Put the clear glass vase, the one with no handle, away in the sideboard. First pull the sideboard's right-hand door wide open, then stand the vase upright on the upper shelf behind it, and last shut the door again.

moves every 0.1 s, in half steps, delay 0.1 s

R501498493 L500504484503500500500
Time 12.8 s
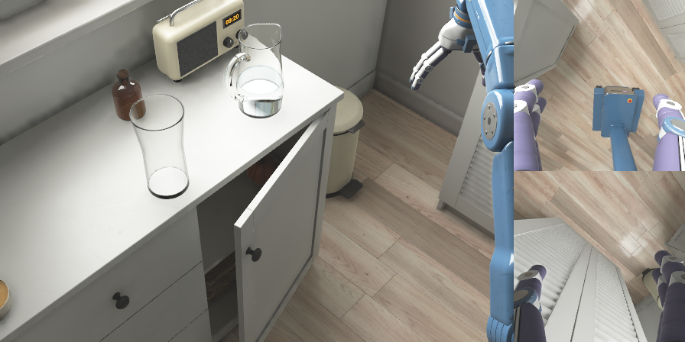C548 R713737501500600500400500501126t500425646i512574647m488574647e712666416 L600715504500600500600500499126t500575645i512426647m488426647e599669420

L494506482
R499498494 L484510485500502500500
L467522490498504499500
L447536489498506499500
L430546486497508498500
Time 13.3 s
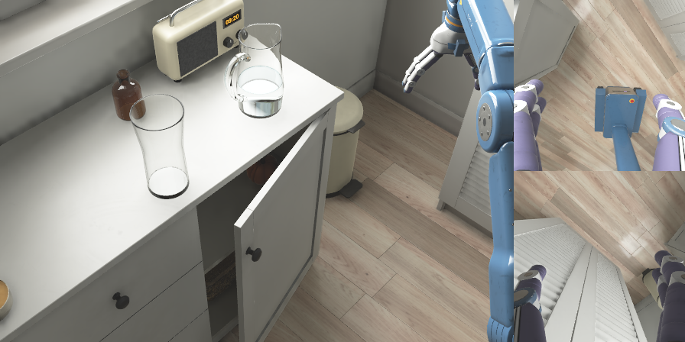C548 R713737501500600500400500501126t500425646i512574647m488574647e712666416 L591721504501600499600499495126t500575645i512426647m488426647e595668419

L418552484497508498500
L411558484498508499500
L410562485498510499500
L411560484497510500500
L414558480497510500500
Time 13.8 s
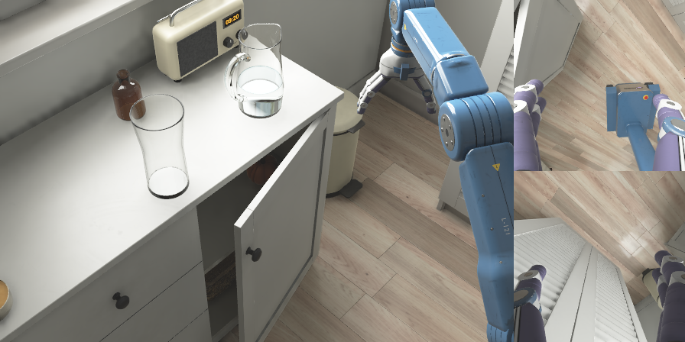C548 R713737501500600500400500501126t500425646i512574647m488574647e712666416 L567737502503600495599496486126t500575645i512426647m488426647e581674421

L412560479500510500500
L413560475500510500500
L413562472500510500500
L415562472502510501500
L418564469502510501500
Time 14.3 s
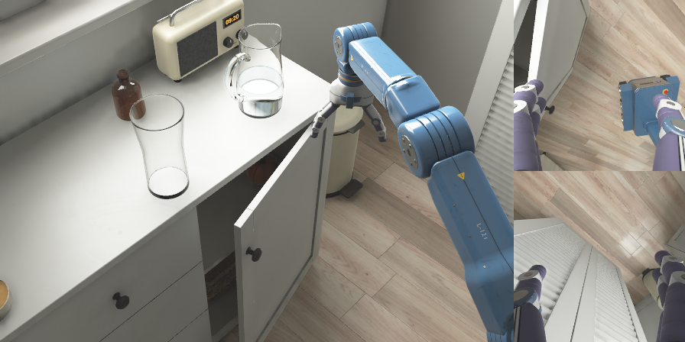C548 R713737501500600500400500501126t500425646i512574647m488574647e712666416 L545752499504600495597495477126t500575645i512426647m488426647e568684422

L419564464503510500500
L423564462503510500500
L425566459502510501500
L438566456500512500500
L450564453498512499500
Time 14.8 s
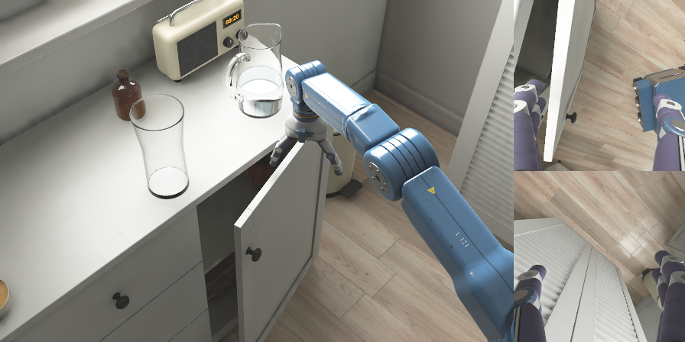C548 R713737501500600500400500501126t500425646i512574647m488574647e712666416 L524771493505600495594494466126t500575645i512426647m488426647e556696421

L472554455498510499500
L492546455497510498500
L510530462495510496500
L523512467492512497500
L539500470491512495500
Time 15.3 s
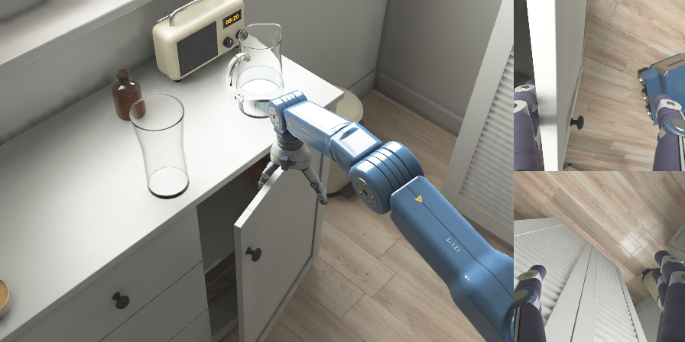C548 R713737501500600500400500501126t500425646i512574647m488574647e712666416 L522783485508599489588488454126t500575645i512425646m488425646e553699419

L553498471489512494500
L567492473489516494500m500502501
L580488476487522495500m500501500
L587484480485524493500i500502501
L592484483483524492500
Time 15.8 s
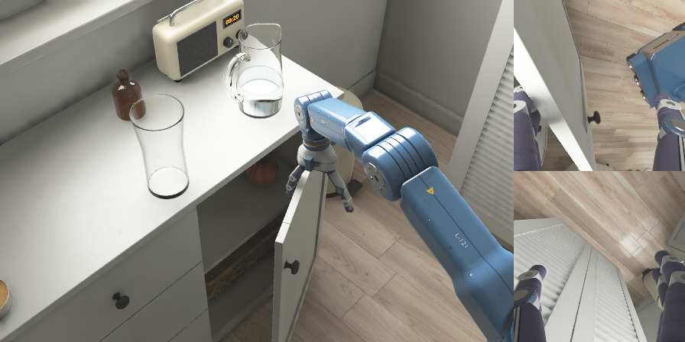C548 R713737501500600500400500501126t500425646i512574647m488574647e712666416 L540781481510597477578478442126t500575645i512425646m488427647e559691420

L585486488485524493500
L579488493485526493500
L571490497487524495500
L566490501488522496500
L564490502490522497500i500499500
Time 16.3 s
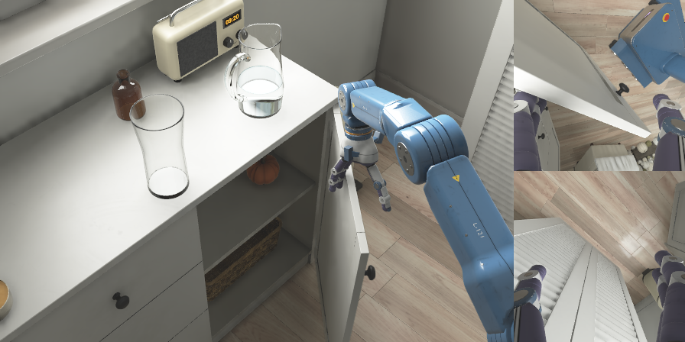C548 R713737501500600500400500501126t500425646i512574647m488574647e712666416 L563778481507592461560465428126t500575645i512427647m488426646e573690427

L558490504493522499500
L555492508496522502500
L551494510498522503500
L545502507499520504500
L539508508501520508500i500500499
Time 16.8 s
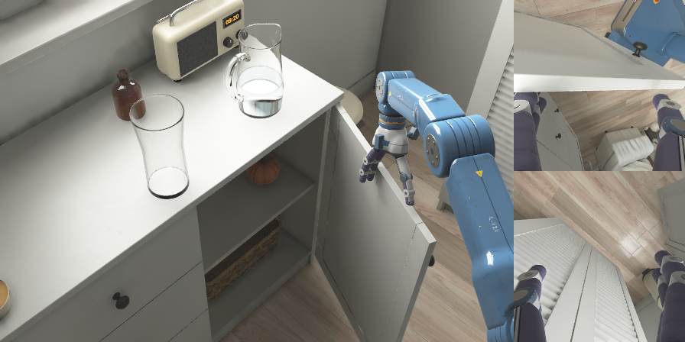C548 R713737501500600500400500501126t500425646i512574647m488574647e712666416 L577778486495591458545464418126t500575645i512426647m488426646e586694431

L535508510503518510500
L531508509504518508500
L527508508505516509500
L526508505504516511500i500499500
L526508503504516511500
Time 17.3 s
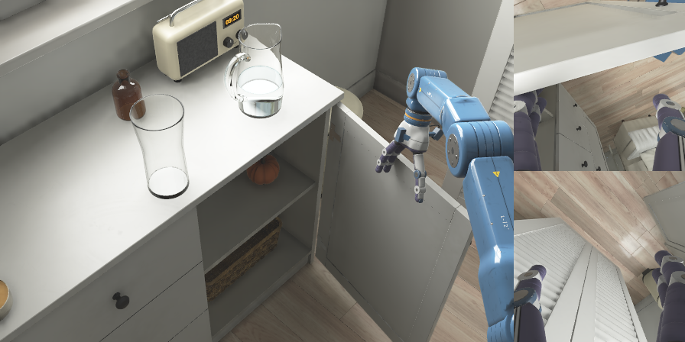C548 R713737501500600500400500501126t500425646i512574647m488574647e712666416 L584780492481591463535471411126t500575645i512426646m488426646e596698433

L524508501505514509500
L521508499504514508500
L518508499504514508500
L518506496504512508500
L518504494504512508500
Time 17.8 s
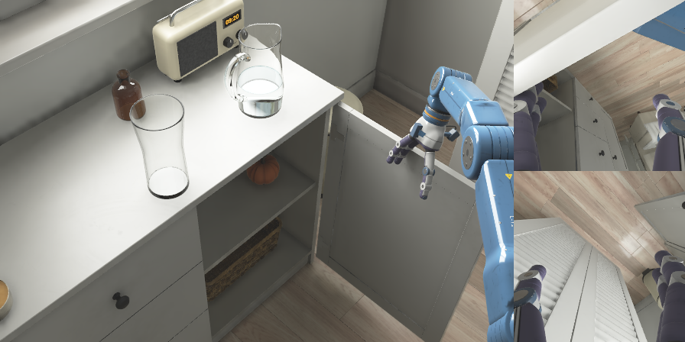C548 R713737501500600500400500501126t500425646i512574647m488574647e712666416 L590781498470591471525479406126t500575645i512426646m488426646e604701434

L513504493502510507500
L512504491502510507500
L509504489502510507500
L509502489502510507500
L507502488502508507500
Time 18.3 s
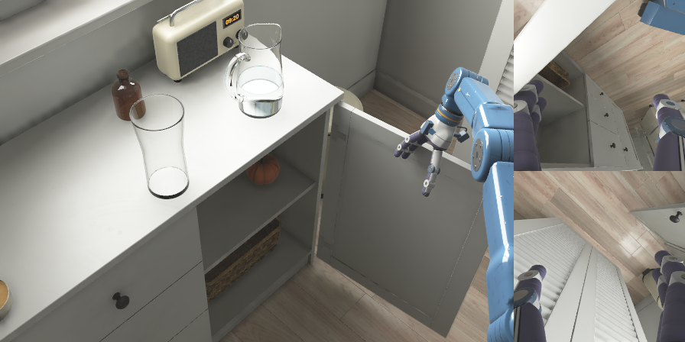C548 R713737501500600500400500501126t500425646i512574647m488574647e712666416 L594782502461589478517484403126t500575645i512426647m488426646e608704434

L504502485502506507500
L499502482501506506500
L499502479
hold
hold
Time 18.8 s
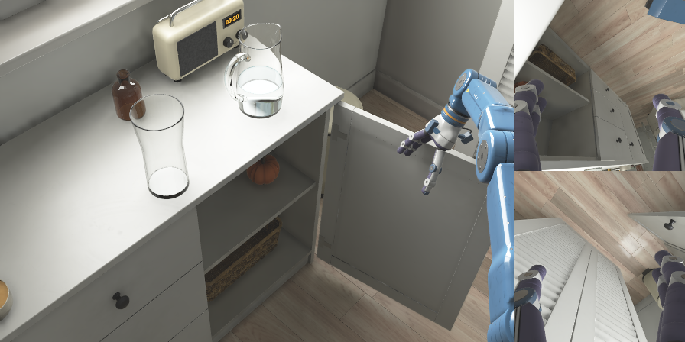C548 R713737501500600500400500501126t500425646i512574647m488574647e712666416 L594782503457588480514485402126t500575645i512426647m488426646e610704434

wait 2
L485498473498500503500
L471494472498502506500
L451486475501504511500
L433478475502504517500
L417472476501506521500
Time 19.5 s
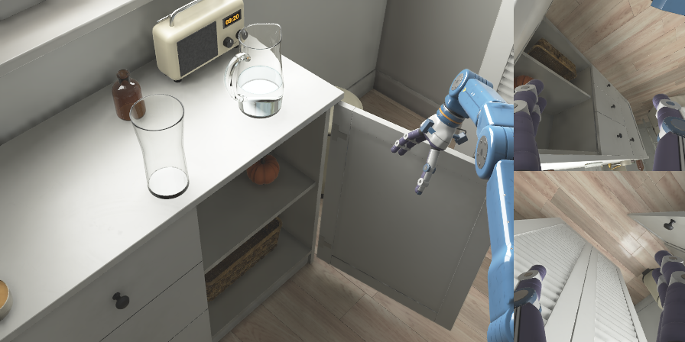C548 R713737501500600500400500501126t500425646i512574647m488574647e712666416 L584779502450585483514488402126t500575645i512426647m488426646e607698433

L405468476501506524500
L397466475501506524500
L397464475503508525500
L397464475502508527500
L397462475502508527500
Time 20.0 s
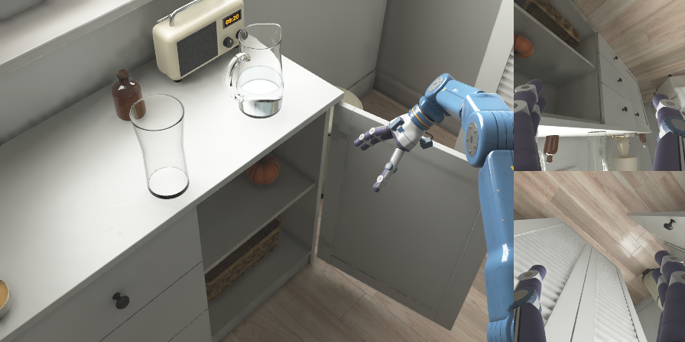C548 R713737501500600500400500501126t500425646i512574647m488574647e712666416 L559771497433574488510492401126t500575645i512426647m488426646e597686429

L397464475503508525500
L396464477503508525500
L395462476502508527500
L396462474502510527500
L394462473502510527500
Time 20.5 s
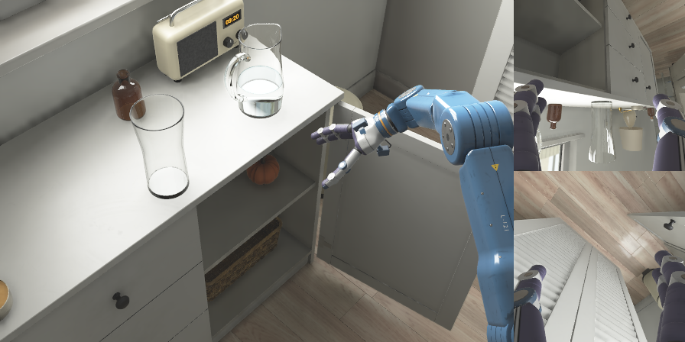C548 R713737501500600500400500501126t500425646i512574647m488574647e712666416 L531761493418557495503495400126t500575645i512426647m488426646e582680424

L393462472505510527500
L398464471505510527500
L397462470503508528500
L395462468503508528500
L396464467505510527500
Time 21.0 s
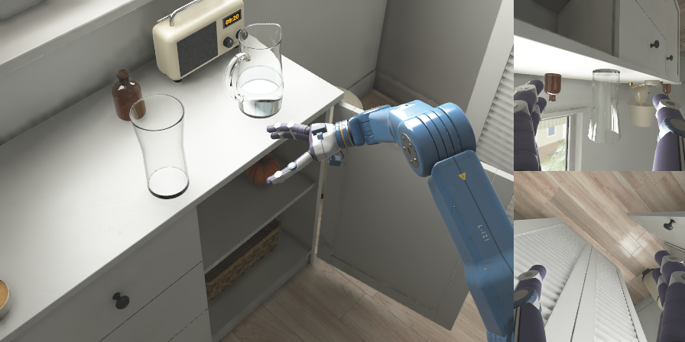C548 R713737501500600500400500501126t500425646i512574647m488574647e712666416 L503751487407536505494498400126t500575645i512426647m488426646e563678416

L411470471504510524500
L423472472504508521500
L446478478502504517500
L467486484501502511500
L483492489501502506500
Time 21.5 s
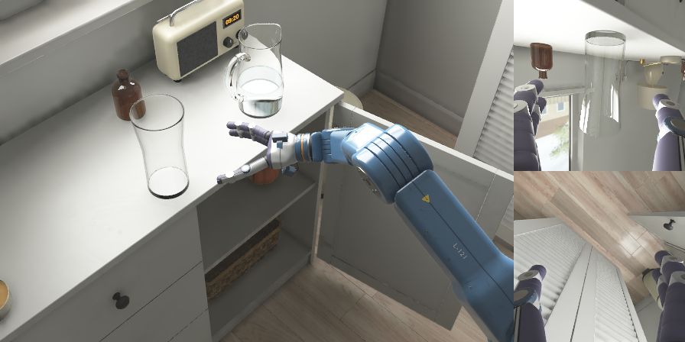C548 R713737501500600500400500501126t500425646i512574647m488574647e712666416 L483745482403519513487500401126t500575645i512426647m488426646e549682408

hold
hold
L499496492
L496496492t500495500i500506500m500507500
L488494493t500488500i500512500m500512500
L479494494t500492500i500504500m500503500
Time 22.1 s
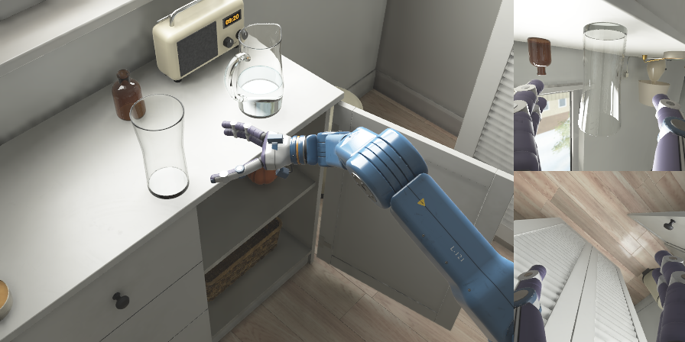C548 R713737501500600500400500501126t500425646i512574647m488574647e712666416 L481744482403517514486500401124t500572646i512430647m488431647e548682407

L464492494t500491502i500506502m500506502
L448490495t500500499i500503500m500503500
L429488493t500500499i500503499
L418488494t500500499i500501499
L418490497t500491502i500505501m500506501
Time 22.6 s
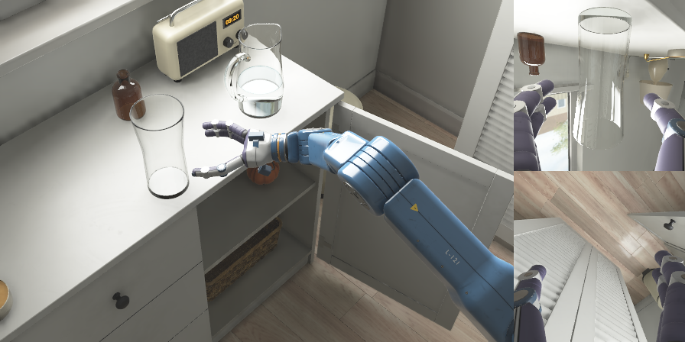C548 R713737501500600500400500501126t500425646i512574647m488574647e712666416 L467743482403517514486500401109t500564646i512438647m488439647e544687406

L424492499t500477502i500517502m500517502
L438494497t500496500i500504500m500504500
L454496497t500504498i500500498m500500498
L469496494500498500500t500505499i500498499m500500499
L479496491t500484500i500514500m500514500
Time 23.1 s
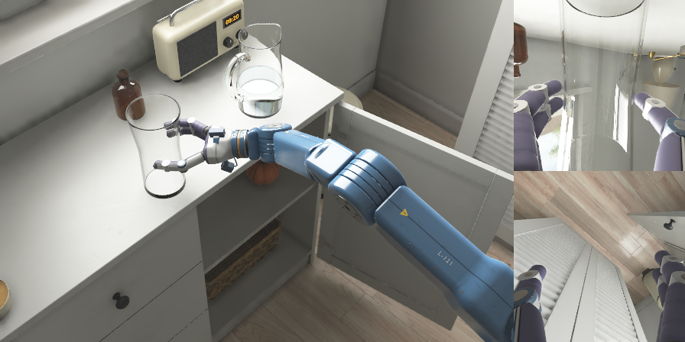C548 R713737501500600500400500501126t500425646i512574647m488574647e712666416 L450742484402517514486500401093t500556646i512445647m488446647e543696409

Lt500500499i500499500m500498500
L500496487i500496499
Lt500505499i500494499m500494499
Lt500496499i500503499m500503499
Lt500493500m500504500
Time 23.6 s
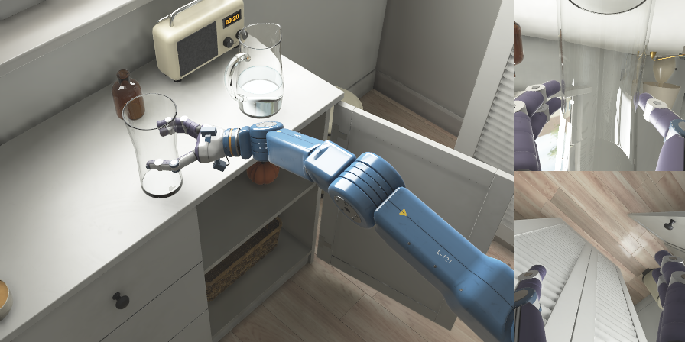C548 R713737501500600500400500501126t500425646i512574647m488574647e712666416 L448742485402518513486500401093t500555645i512446647m488445647e543697410

Lt500493500i500505500m500505500
Lt500501500i500506500m500505500
Lt500496501
Lt500480499i500516500m500516500
Lt500464495i500525498m500525498
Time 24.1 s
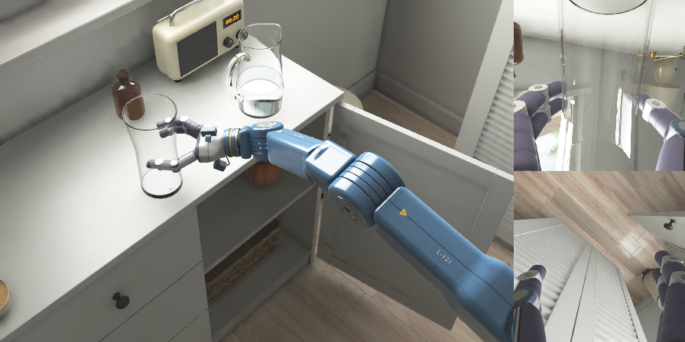C548 R713737501500600500400500501126t500425646i512574647m488574647e712666416 L448742485402518513486500401082t500550645i512452646m488451646e543697410

Lt500461493i500528497m500528497
Lt500459492i500531496m500531496
L503492487
L503488487
L505478487
L510468485499500502500
L512462484
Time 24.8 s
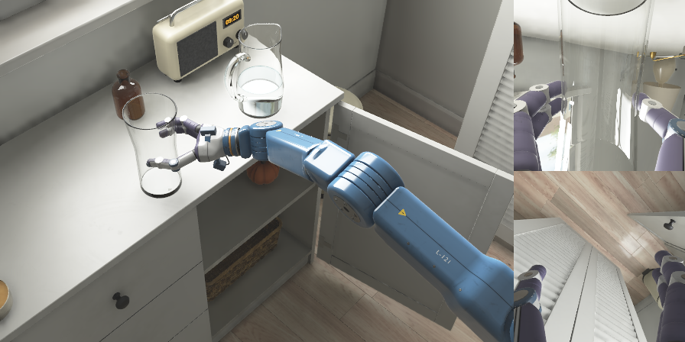C548 R712737501500600499400500501126t500425646i512574647m488574647e712666416 L448741485403518514486500401082t500550645i512452646m488451646e543695409

L510462485
L505474487
hold
hold
hold
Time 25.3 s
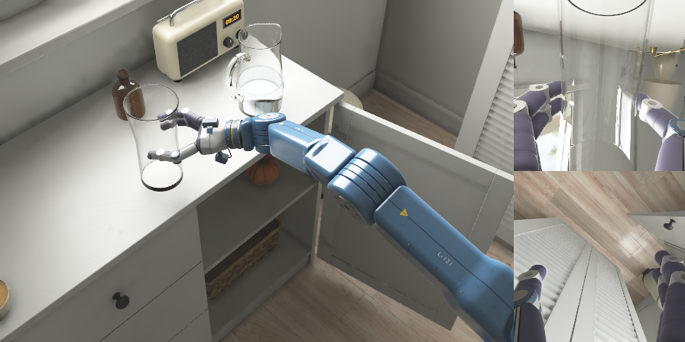C548 R713737501500600500400500501126t500425646i512574647m488574647e712666416 L449736485403518514486500401082t500550645i512452646m488451646e542693408

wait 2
L504490485
L505488484
hold
L505490484
hold
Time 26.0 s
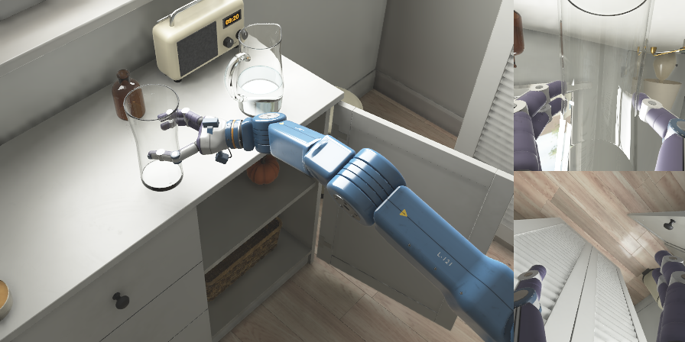C548 R713737501500600500400500501126t500425646i512574647m488574647e712666416 L449736484403518514486500401082t500550645i512452646m488451646e542692407

hold
L515490487
L531492483
L552492480500498500500
L570490476
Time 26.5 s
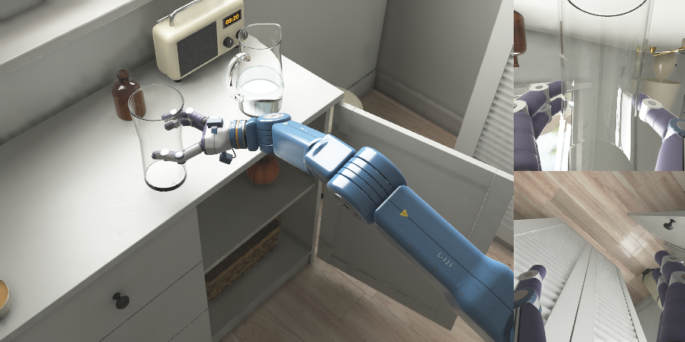C548 R713737501500600499400500501126t500425646i512574647m488574647e712666416 L454736484403518514486500401082t500550645i512452646m488451646e542688405

L588492472
L599494468
L605496463500502503500
L601496462
L591496462500502500500
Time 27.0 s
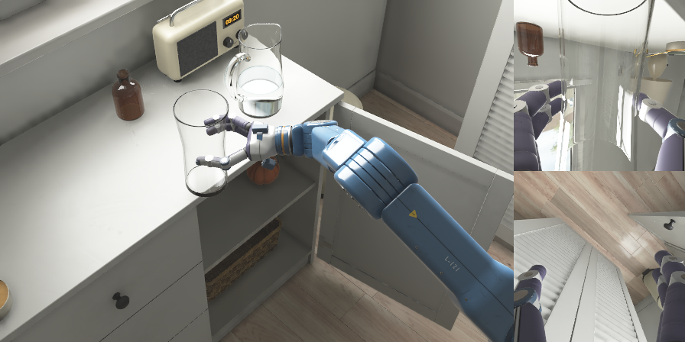C548 R713737501500600499400500501126t500425646i512574647m488574647e712666416 L482736477403517516484500401082t500550645i512452646m488451646e544677399

L576496465498504499500
L552496472
L530496478499502502500
L514496486
hold
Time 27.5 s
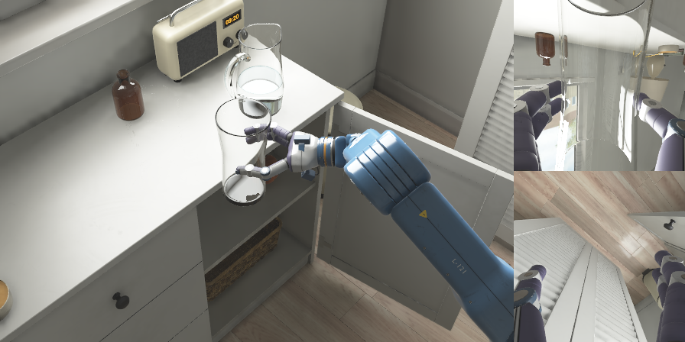C548 R713737501500600500400500501126t500425646i512574647m488574647e712666416 L496736473403517519481500402082t500550645i512452646m488451646e546672396

L497494490500498500500
hold
hold
R502502491 L499496492
R502508491e501556534 L499504492e529516538
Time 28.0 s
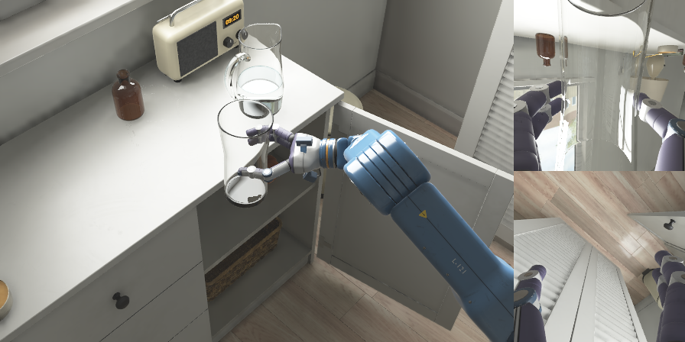C548 R713737501500600500400500501126t500425646i512574647m488574647e712666416 L495737473403518518481500402082t500550645i512452646m488451646e546672397

R502516491e501566534 L499512492e527524537
R501524493e501574534 L499518492e527532537
R501530493e500580536 L499524492e527538537
R501538493e500586536 L499532492e529544538
R501544493e501586534 L499538494e528548539
